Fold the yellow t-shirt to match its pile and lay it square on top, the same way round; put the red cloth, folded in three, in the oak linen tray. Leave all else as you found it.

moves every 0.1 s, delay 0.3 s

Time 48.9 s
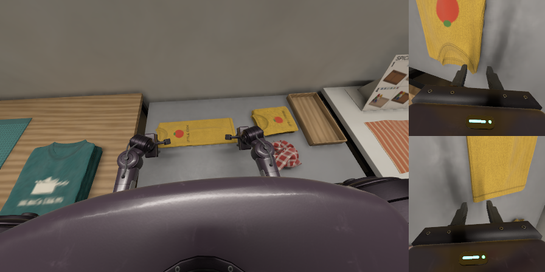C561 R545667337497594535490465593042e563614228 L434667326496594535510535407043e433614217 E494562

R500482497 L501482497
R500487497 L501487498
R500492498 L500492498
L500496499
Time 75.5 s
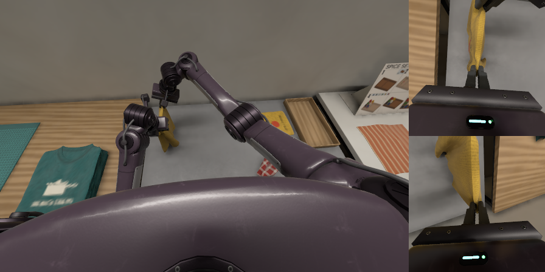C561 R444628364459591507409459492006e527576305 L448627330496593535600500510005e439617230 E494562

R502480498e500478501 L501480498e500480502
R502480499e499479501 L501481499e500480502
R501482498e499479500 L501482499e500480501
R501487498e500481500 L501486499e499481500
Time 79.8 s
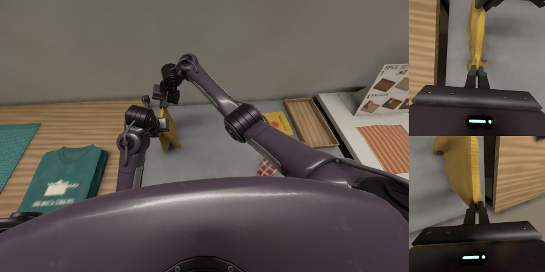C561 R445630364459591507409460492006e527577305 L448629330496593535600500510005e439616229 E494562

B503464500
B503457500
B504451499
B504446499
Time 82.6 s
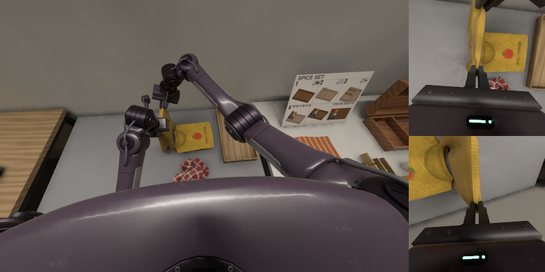C561 R445629364459591507409460492006e527577305 L448629330496593535600500510005e439616230 E494562

hold
hold
hold
hold
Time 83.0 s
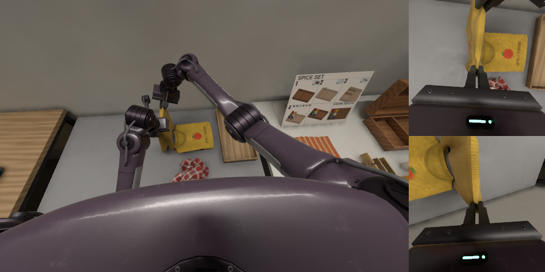C561 R444629364459591507409459492006e527577305 L448629330496593535600500510005e438616229 E494562

hold
hold
hold
hold
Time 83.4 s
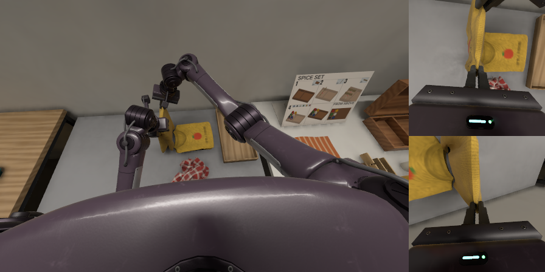C561 R444629364459591507409459492006e527577305 L448629330496593535600500510005e439616229 E494562

hold
hold
hold
hold
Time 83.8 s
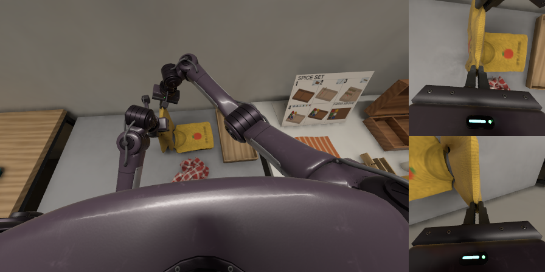C561 R444629364459591507409459492006e527577305 L448629330496593535600500510005e438616229 E494562

hold
hold
hold
hold
hold
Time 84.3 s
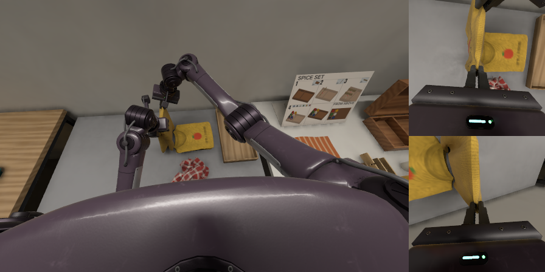C561 R444629364459591507409459492006e527577305 L448629330496593535600500510005e438616229 E494562

hold
hold
hold
hold
hold
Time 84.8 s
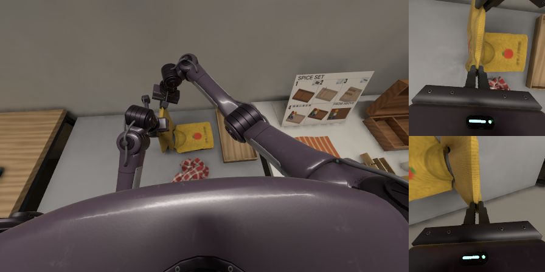C561 R444629364459591507409459492006e527577305 L448629330496593535600500510005e438616229 E494562

R502499499 L502499499
R504499499 L503499499
R506499499 L505499500
R507499499 L507500500
R509499500 L509500500500499500500
R511500500500499500500 L510500500
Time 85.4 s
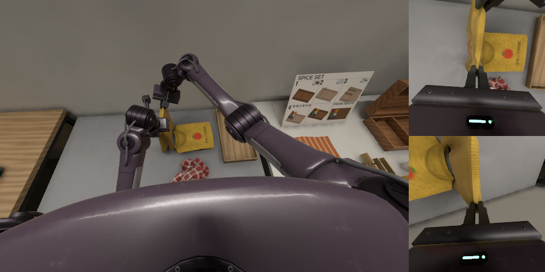C561 R445630364459591507409459491006e527577305 L449629330496593535600500510005e438616230 E494562

R513501500 L512500500
R514501500500499500500 L515501501500499501500
R516502501 L516502501
R518502501500499501500 L517503501500499500500
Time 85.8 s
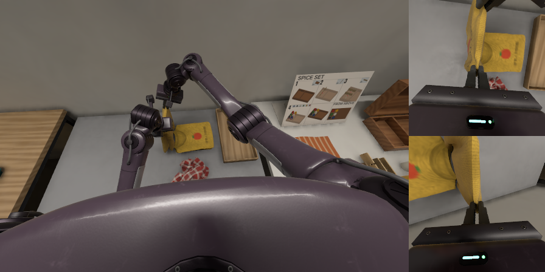C561 R449630364459591507409460491006e529578305 L453630331496594535599500511005e436616231 E494562

R520503501501498501500 L519503502501498500500
R520504501 L521504501
R520505500500499500500 L521505501500499500500
R520505500 L520506501500499500500
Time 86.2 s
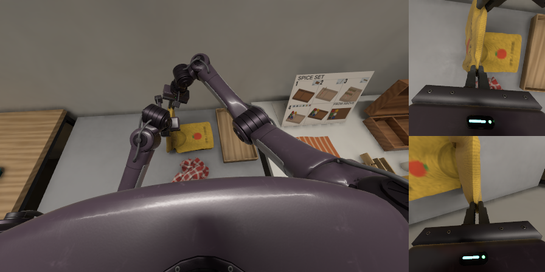C561 R456631365458591507409459489006e534581305 L460631332494593535599501513005e433616235 E494562

R519507501 L519507501
R518509500500499501500 L519508501500499501500
R518510500 L518510500
R518511501 L518511500500500501500
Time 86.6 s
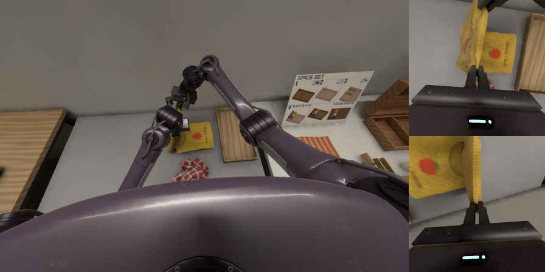C561 R464634366458591506409459488006e540584305 L468634333493593535599502514005e429615240 E494562

R517512500 L518512501
R517513500 L517513501
R516514500500500501500 L517513500500500501500
R516513501 L517514500
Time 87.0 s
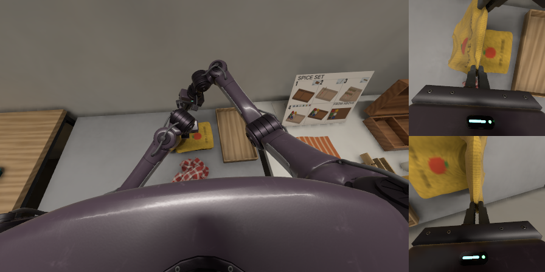C561 R472639367458590506410459487006e545587304 L476639334491593535599504515005e428614245 E494562

R516513500 L516514501500500501500
R515514500e505505496 L515513500
R514514500 L514514500499500501500
R514514500499500500500 L514514500499500501500
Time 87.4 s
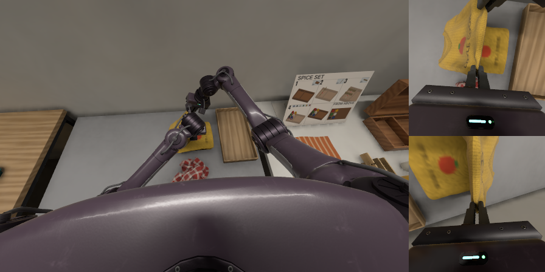C561 R479645368457590506410458488006e550590302 L484645334490593535599505515005e428613250 E494562

R514514500 L514515500499500501500
R514515500 L514515501500500502500
R514516500 L514515500500500502500
R514515500 L514515500499500501500
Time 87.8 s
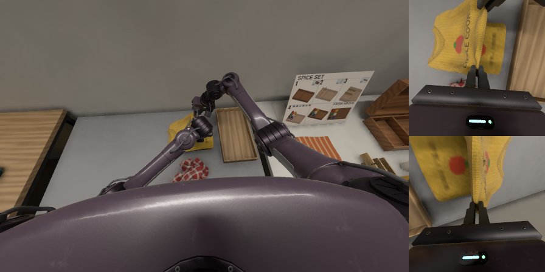C561 R485652369457590505410458488006e553592300 L490652335488593533599507515005e431612255 E494562

R513514500 L513516500499500501500
R513515500500499501500 L513515500500500502500
R513515500 L513515500500500502500
R512514500 L513515500500500502500
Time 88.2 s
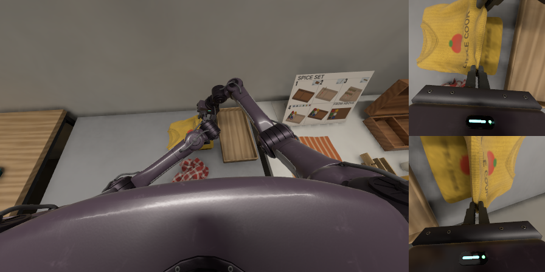C561 R491660369457590505410458488006e556593299 L496660336486594532598510515005e434611259 E494562

R511513500500501501500 L511514500500500502500
R511512499 L510512500500500502500
R510511499500500501500 L509510500500500502500
R508510499 L509509500
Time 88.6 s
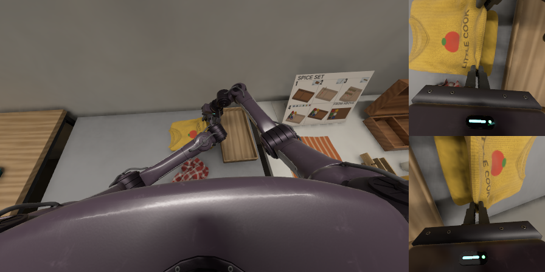C561 R497667370456590504411457487006e558593299 L502667336482593532598514515005e439610263 E494562

R507507500 L507508499500500501500
R506505500500500501500 L505507499
R504504499 L504505500
R503503499 L504504499
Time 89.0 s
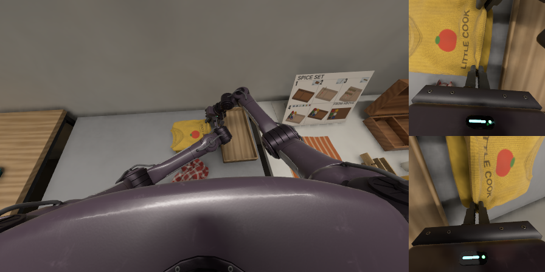C561 R501672370455589504411455488006e559593299 L506672337480593532598516515005e444609266 E494562

R502502498 L502502499
L501501499500500501500
R500500498
hold
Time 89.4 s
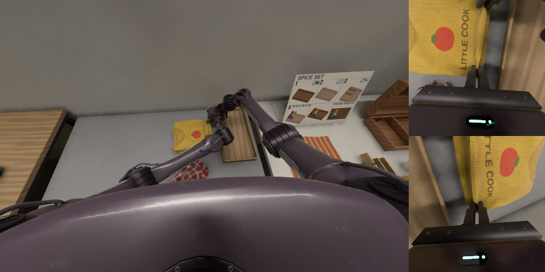C561 R503674371454589504412455488006e560593299 L508674337479593532597517515005e447608267 E494562

hold
hold
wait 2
R497498498 L497499499
hold
